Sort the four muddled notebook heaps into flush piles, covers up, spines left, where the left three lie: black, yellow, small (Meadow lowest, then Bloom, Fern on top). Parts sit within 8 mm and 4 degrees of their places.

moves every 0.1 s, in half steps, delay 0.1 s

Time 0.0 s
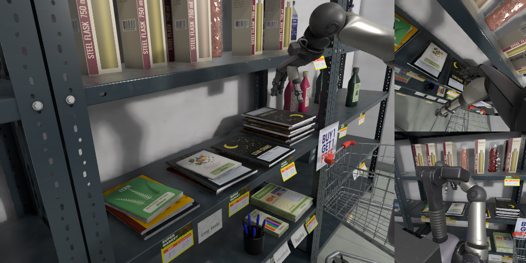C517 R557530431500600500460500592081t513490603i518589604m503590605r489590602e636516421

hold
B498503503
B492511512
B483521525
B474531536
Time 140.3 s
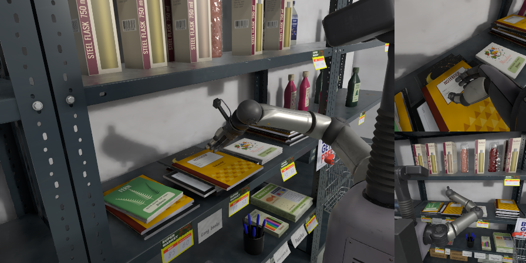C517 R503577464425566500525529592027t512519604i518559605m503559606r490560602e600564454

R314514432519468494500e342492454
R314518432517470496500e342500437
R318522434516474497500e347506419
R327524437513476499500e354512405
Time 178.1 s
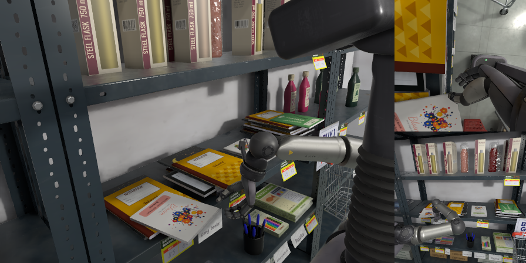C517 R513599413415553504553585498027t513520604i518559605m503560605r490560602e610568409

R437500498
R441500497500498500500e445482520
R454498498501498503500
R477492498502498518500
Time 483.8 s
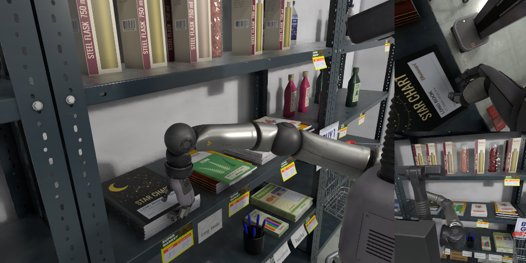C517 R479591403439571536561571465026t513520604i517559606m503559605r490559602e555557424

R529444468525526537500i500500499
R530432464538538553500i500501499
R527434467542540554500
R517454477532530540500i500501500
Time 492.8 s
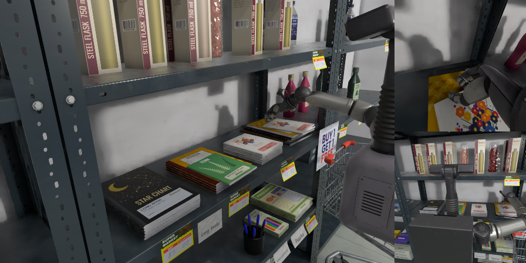C517 R580586566433574495500506600027t513520604i517559605m503559605r490560602e666570497

R555498450500498504500
R540498462499498504500
R524500475499500502500
hold
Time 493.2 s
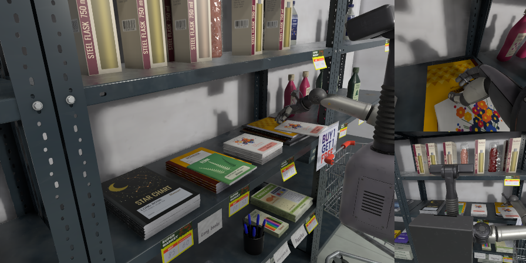C517 R590586557431572494499507600027t513520604i517559605m503559605r490560602e677574490

R504486495
R498464499
R507454494493510502500
R522460487484528503500
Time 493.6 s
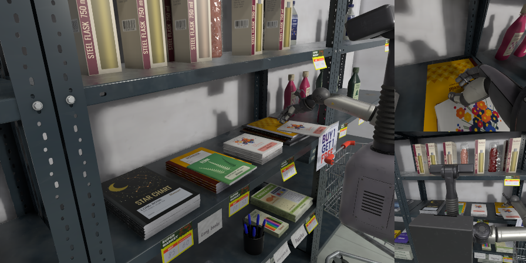C517 R592585556431572494499507600027t513520604i517559605m503559605r490560602e679575489

R550474474467556507500
R579484459450586513500
R599488447437606519500
R609492443429616525500
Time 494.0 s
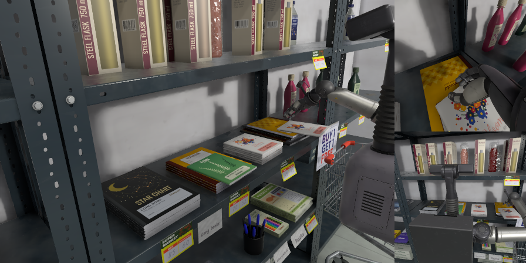C517 R597579553428570500519519596027t513520604i517559605m503559605r490559602e680575487

R612498441427618530500
R610502441428616537500
R610508441431614542500e535518464
R610512441432612549500e541522453
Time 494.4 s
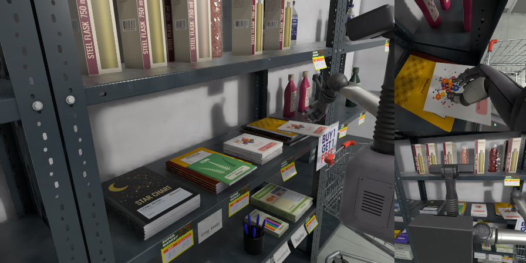C517 R618578543425561527566563541027t513520604i517559605m503559605r490559602e685578483

R597518447439600548500
R579520455452580542500
R550528470468552529500
R525540486484528515500
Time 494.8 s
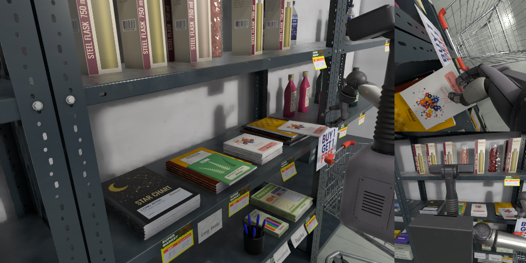C517 R635580535432554550550584477027t513520604i517559605m503559605r490559602e691582475

R506550496
R498554499
R496544500
hold
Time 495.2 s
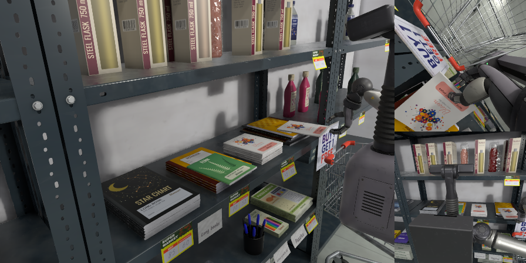C517 R638588533435553555540585466027t513520604i517559605m503559605r490559602e694586470

hold
R498500499
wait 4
R496498499
hold
hold
hold
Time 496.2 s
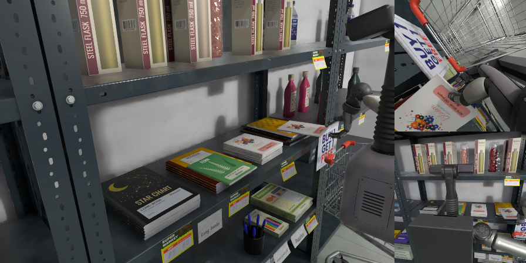C517 R638591533435553555540585466027t513520604i517559605m503559605r490559602e695587468

hold
Re504490495
Re508482490
Re512472485
Re512472485
Re509470488
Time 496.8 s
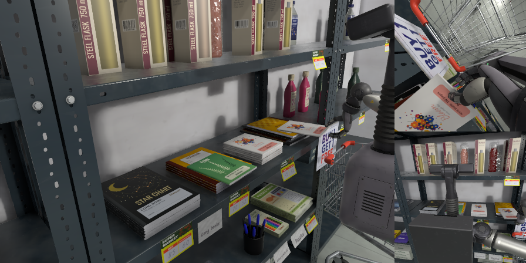C517 R638591533435553555540585466027t513520604i517559605m503559605r490559602e696584467

hold
hold
hold
hold
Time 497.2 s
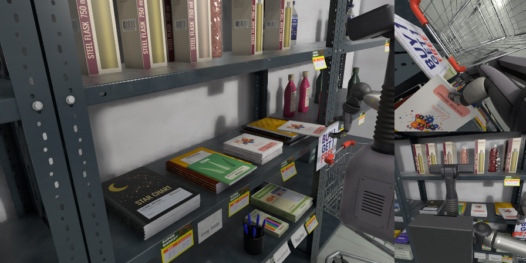C517 R638591533435553555541585466027t513520604i517559605m503559605r490559602e697580466

R489500507
R479500516500498500500
R469500525500496500500
R464498527
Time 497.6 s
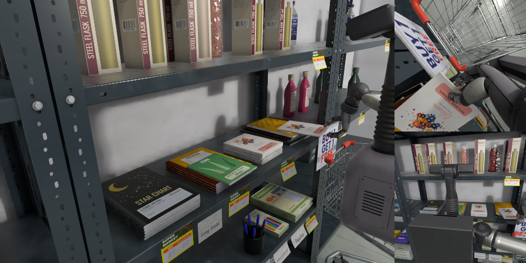C517 R636591535435553554541585466027t513520604i517559605m503559605r490559602e696580467

R467498524500496500500
R474496518501498503500
R488492508510498512500
R498486499522500527500
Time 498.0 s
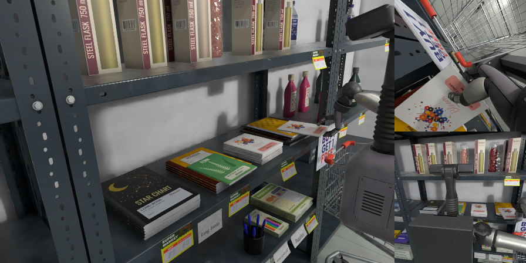C517 R631591539433552553541585467027t513520604i517559605m503559605r490559602e693579472

R507478492536500546500
R512472490545500557500e541552402
R512472490544500555500e534552404
R510476491536500546500t500503500i500496500m500496500r500496500
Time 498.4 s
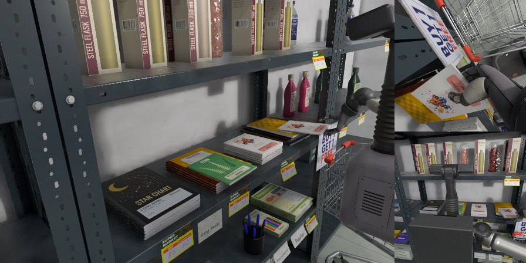C517 R632587539424521561516598486027t513520604i517559605m503559605r490560602e698584462

R503484493524500528500t500504500i500495500m500495500r500495500
Rm500495500r500495500
R498496499t500504500i500495500m500495500r500495500
Ri500495500m500494500r500495500
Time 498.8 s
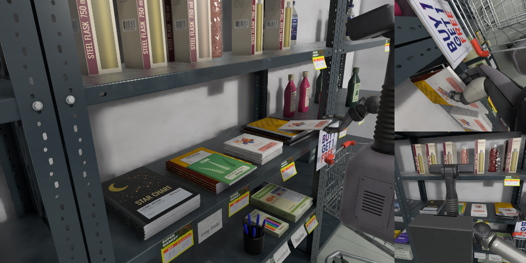C517 R633584538422501563501600500020t513523604i518556605m503556605r490555602e701590452

Rt500503500i500495500m500494500r500495500
Rt500503501i500494500m500499500r500495500
Rt500504500i500494500r500495500
Rt500504500i500494500r500495500
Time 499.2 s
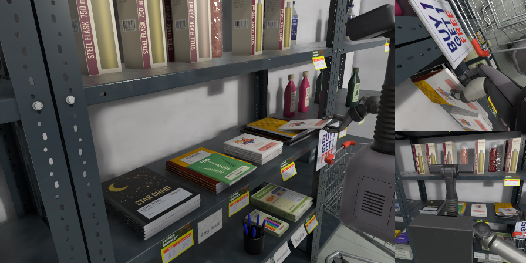C517 R633584538422500562500600500011t513527605i518550606m503551606r490549602e701590452

Rt499506500i500500499r500494500
Rt499502500i500499499m500499499
Rt501509497i500493498m500496499r500498499
Rt502516493i499488496m500494498r501495498
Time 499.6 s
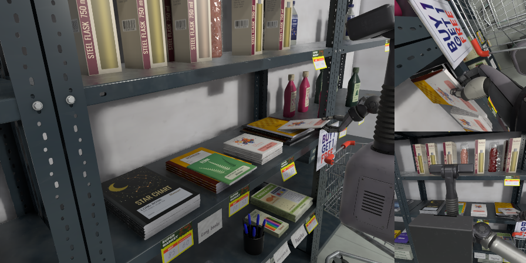C517 R633584538422500562501600500008t512529605i518548605m503551605r489546604e701590452

Rt503522489i499486494m500493497r501494497
Rt502521491
Rt502522491i499486494
Rm501497499r501495498
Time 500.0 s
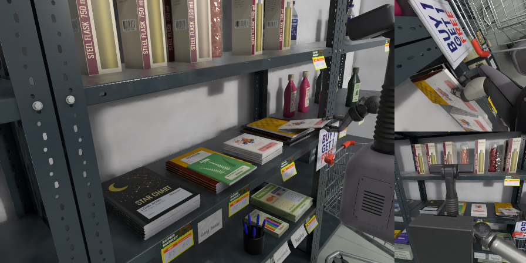C517 R633584538422501562501600500003t513530604i518545605m503546603r489545603e701590452

hold
hold
hold
R498496499501500503500
R499484497505500508500
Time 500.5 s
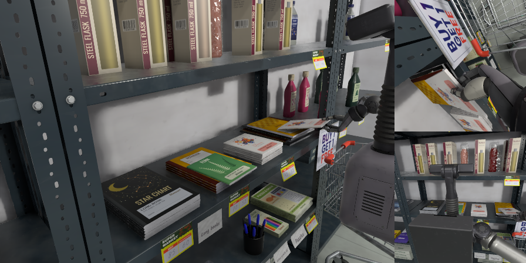C517 R633584538422501562501600500003t513531604i518546605m504546604r490545603e701590452

R501470496513500518500
R501458496517500523500
R503456497520500527500
R501466498
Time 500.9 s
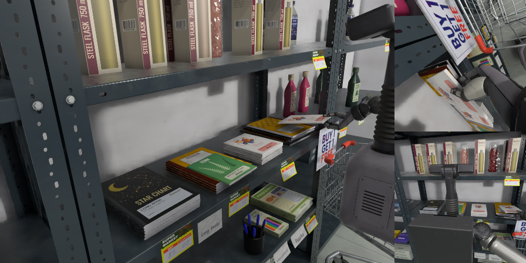C517 R633578537422489562491599507003t513530604i518546605m504546604r490545603e701593450

hold
R499492497503500503500
hold
hold
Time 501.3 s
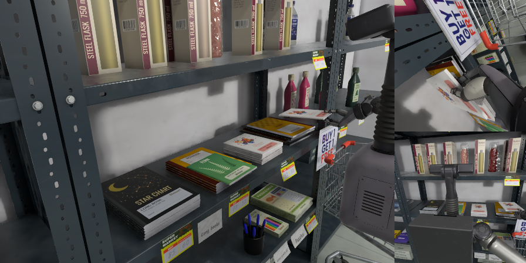C517 R634575537423481561485598512003t513530604i518546605m504546604r490545603e700595449

B499501500
B495506500
B486516500
Ri499485493r500496498 B475527500
